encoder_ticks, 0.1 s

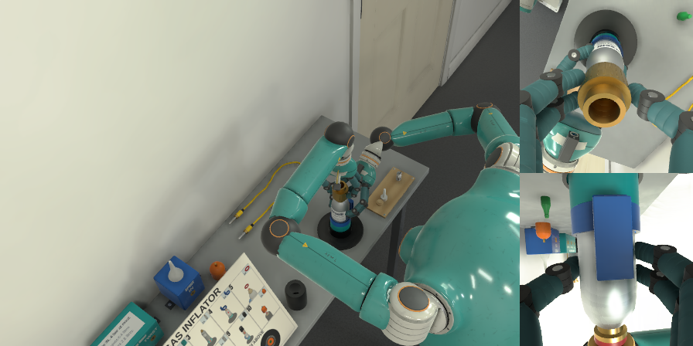R joints 46 60 -39 110 -62 46 25, 425 -61 115, 0 91 -41, -100 1 0, 41, tips 0 -29 145, 12 30 146, -12 29 147. L joints 109 30 -67 95 -86 96 114, 425 -52 214, 1 0 -100, 90 43 0, 36, tips 0 26 145, 12 -27 146, -12 -28 146. Torso joints 439. Base. Camera -132 773 1637, 44 -42 -80, -78 -61 -11
2573,2730,1599,3296,1339,2567,2337,41,0,-29,145,12,30,146,-12,29,147,3288,2388,1282,3127,1065,3142,3344,36,0,26,145,12,-27,146,-12,-28,146,439,0,0,2048

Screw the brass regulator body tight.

2572,2730,1599,3296,1339,2567,2335,26,0,2,132,12,3,137,-12,1,137,3284,2384,1288,3124,1062,3147,3048,21,0,16,142,12,-18,144,-12,-19,144,439,0,0,2048
